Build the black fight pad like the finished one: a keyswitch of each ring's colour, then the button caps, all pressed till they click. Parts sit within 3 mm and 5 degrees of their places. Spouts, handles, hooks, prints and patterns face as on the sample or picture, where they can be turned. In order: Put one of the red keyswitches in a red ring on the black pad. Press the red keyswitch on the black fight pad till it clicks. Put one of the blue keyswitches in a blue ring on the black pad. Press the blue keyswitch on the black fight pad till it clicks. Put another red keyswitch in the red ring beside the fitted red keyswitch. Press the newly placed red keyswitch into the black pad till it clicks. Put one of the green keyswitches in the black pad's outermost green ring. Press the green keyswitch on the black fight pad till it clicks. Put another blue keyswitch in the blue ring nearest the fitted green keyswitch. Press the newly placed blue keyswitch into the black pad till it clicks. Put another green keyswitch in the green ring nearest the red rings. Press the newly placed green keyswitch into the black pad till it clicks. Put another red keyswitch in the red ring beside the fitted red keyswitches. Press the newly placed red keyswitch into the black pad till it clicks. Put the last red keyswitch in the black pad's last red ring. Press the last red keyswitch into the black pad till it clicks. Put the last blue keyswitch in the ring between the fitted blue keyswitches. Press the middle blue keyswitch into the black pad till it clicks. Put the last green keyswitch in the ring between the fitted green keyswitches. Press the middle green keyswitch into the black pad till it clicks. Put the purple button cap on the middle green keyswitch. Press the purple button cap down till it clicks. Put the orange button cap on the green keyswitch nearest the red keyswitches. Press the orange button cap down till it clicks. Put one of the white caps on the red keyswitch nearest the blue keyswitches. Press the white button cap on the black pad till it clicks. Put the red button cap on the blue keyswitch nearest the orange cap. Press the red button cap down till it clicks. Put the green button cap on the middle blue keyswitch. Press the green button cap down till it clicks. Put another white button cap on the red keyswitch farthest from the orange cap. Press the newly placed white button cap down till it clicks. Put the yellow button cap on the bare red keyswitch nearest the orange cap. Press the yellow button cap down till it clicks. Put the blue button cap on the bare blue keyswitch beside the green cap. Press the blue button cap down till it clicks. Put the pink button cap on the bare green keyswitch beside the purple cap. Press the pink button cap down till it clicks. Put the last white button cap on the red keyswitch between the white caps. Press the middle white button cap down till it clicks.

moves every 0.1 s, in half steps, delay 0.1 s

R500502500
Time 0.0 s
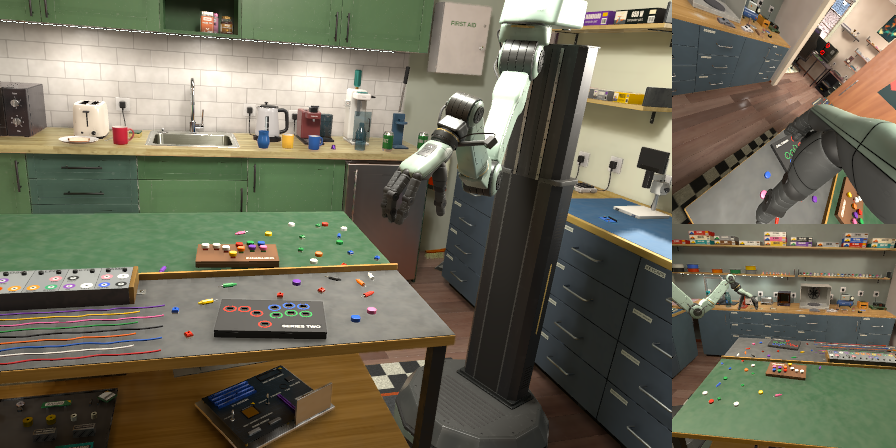C519 R554588529500600500419500442115t519487648i527625649m505626650r484626645e611583610

Rm500498500
Ri497500500m500477498r500488501
Ri495500500m501448482r500451492
Ri493500499m502437455r502430465
Rm502455450r503442438
Rm502482466r503475446
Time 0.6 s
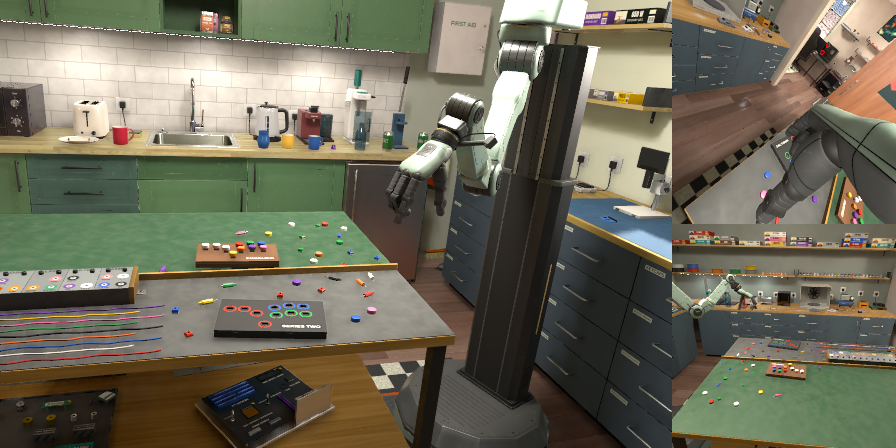C519 R554588529500600500419500442086t519487647i521622649m506562617r484561622e611583610

Rr501496472
Rm500499493r500500492
Rm500500494
R477502517500506500500m500500496
R442502542500512500500
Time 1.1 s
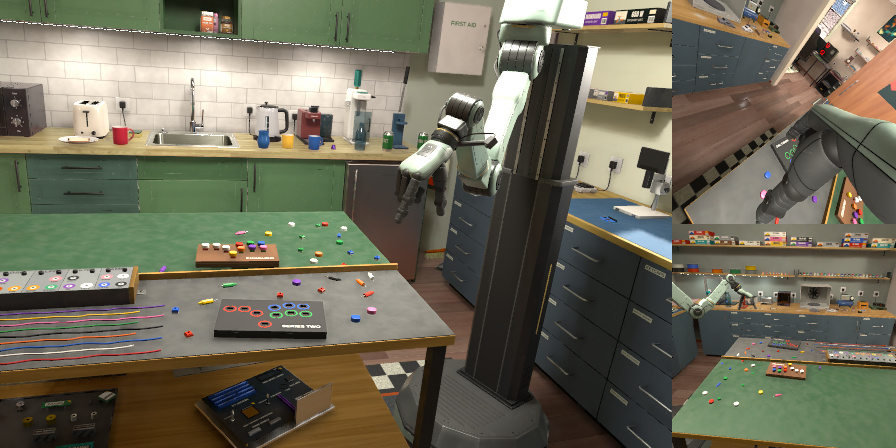C519 R554588529500600500418500442081t520487647i520621650m508553590r487548580e610583611

R419502559500518500500
R414502565500520500500
R418502569500518500500
R423502570500518500500
R426502573500520500500
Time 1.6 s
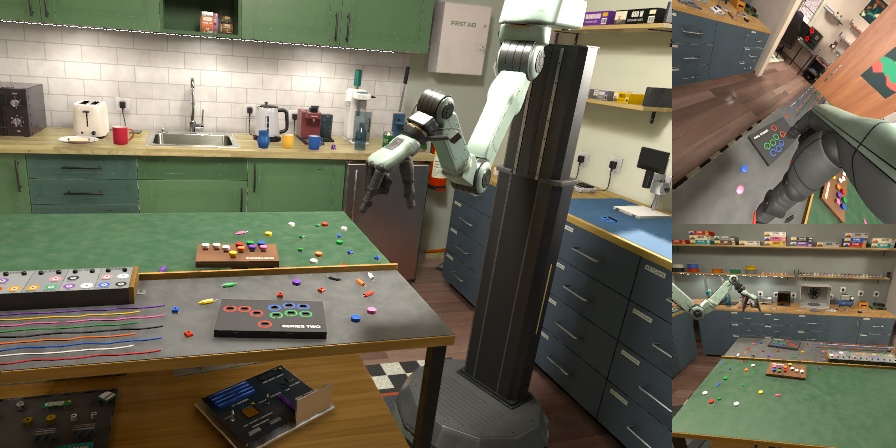C519 R532588546501600500410500456081t520487647i520621650m508553590r487548580e601583617

R429502576502520501500
R430502580502520501500
R432502581502518501500
R436502582502518501500
R439502585500520500500
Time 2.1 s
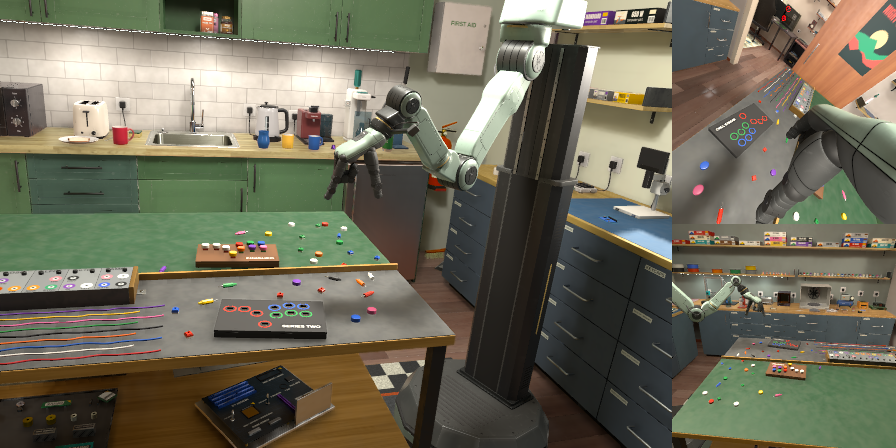C519 R513588568500600500404500473081t520487647i520621650m508553590r487548580e593583625

R442502588500520500500
R446502589502518501500
R449502591502518501500
R454502592502520501500
R466502569502514501500
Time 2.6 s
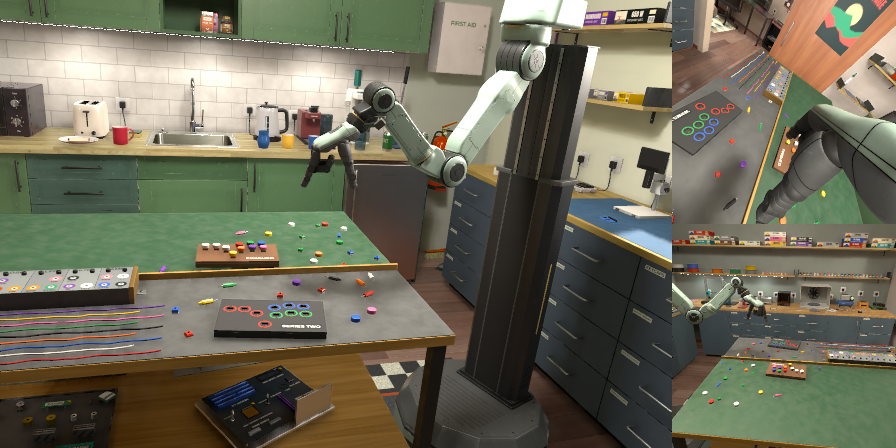C519 R498588593501600500400501491081t520487647i520621650m508553590r487548580e587583634

R486502531500506500500
R499502504
R501502496502500501500
hold
hold
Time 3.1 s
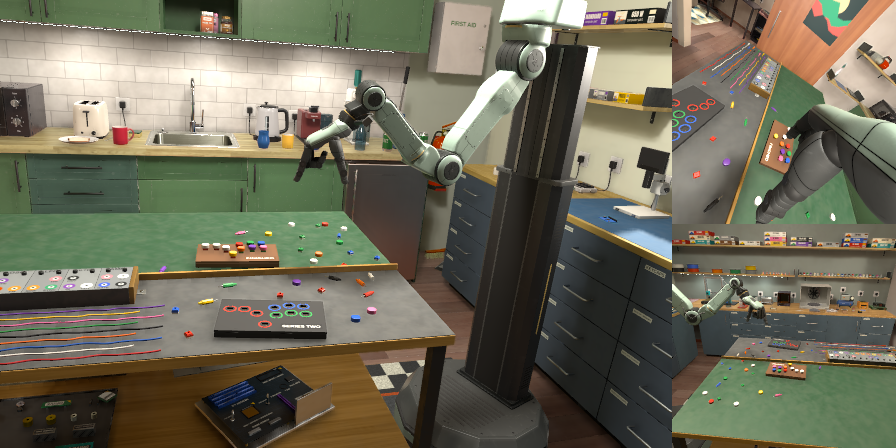C519 R495588599500600500400500496081t520487647i520621650m508553590r487548580e587583636

hold
hold
R500504500
hold
hold
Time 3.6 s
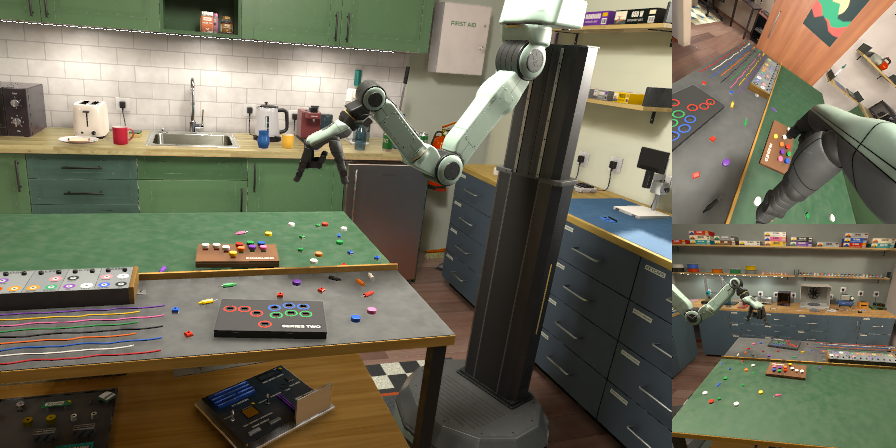C519 R495588599500600500400500496081t520487647i520621650m508553590r487548580e587583636

hold
B500500501
B501500505
B503500510
B504500514
B505500519
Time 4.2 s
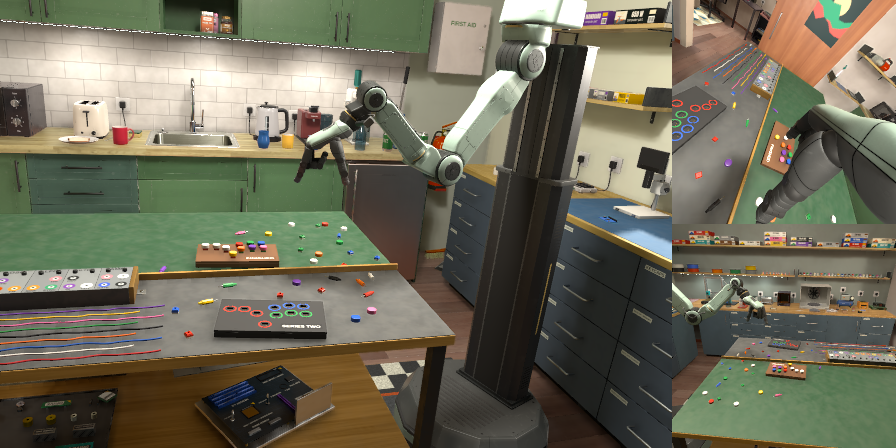C519 R496588596500600500400500494081t520487647i520621650m508553590r487548580e587583634

B506500523
R501502498 B507500528
B508500532
R501502498 B509500536
B510500539
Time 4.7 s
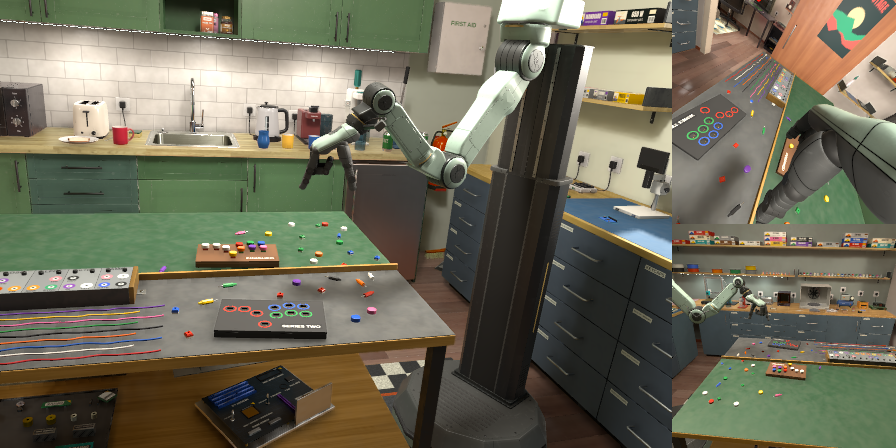C519 R502588577500600500401500484081t520487647i520621650m508553590r487548580e589583623

B511500543
B512501548
R501502498 B513501551
B514501553
B515501556
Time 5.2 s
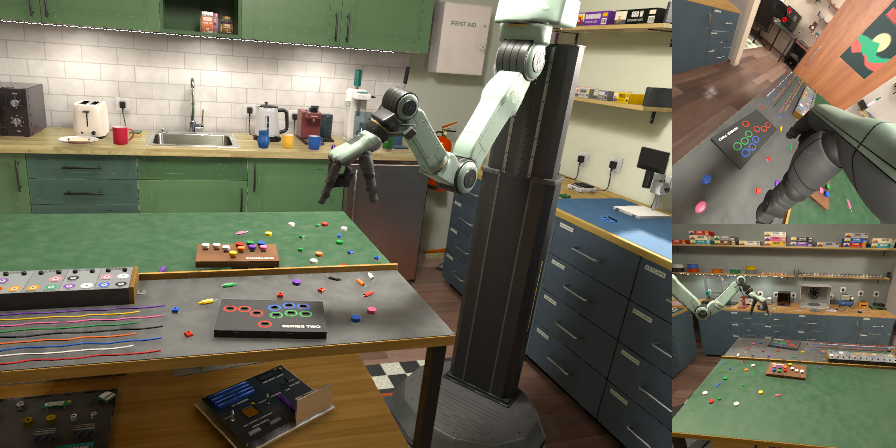C519 R517588547500600500406500467081t520487647i520621650m508553590r487548580e594583607

B515501559
B516501561
B517501563
B517501566
B517501567
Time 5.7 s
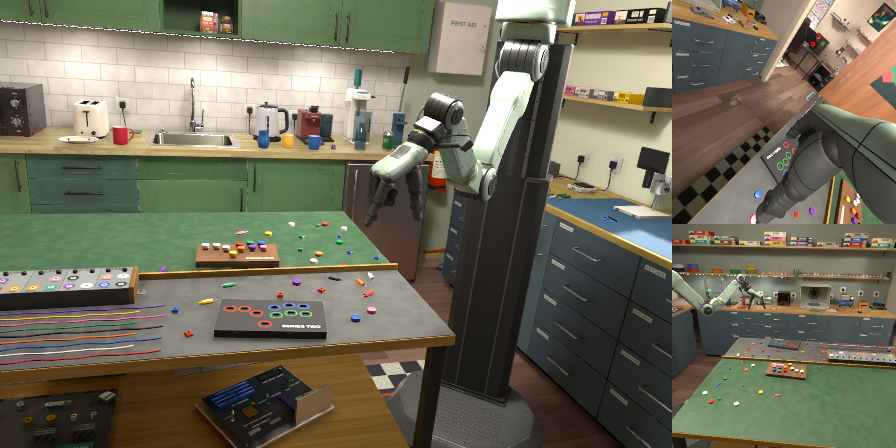C519 R544588512500600500416500446081t520487647i520621650m508553590r487548580e606583588

B518501568
B518501569
B518501571
B518502571
R503502500 B518502570
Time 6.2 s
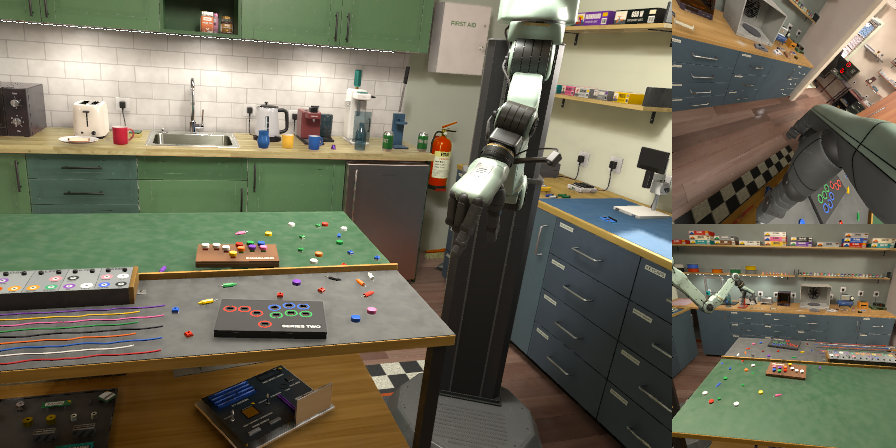C519 R584588481500600500433500425081t520487647i520621650m508553590r487548580e623583571

B518502569
B518502568
B518502568
B518501567
B517501565
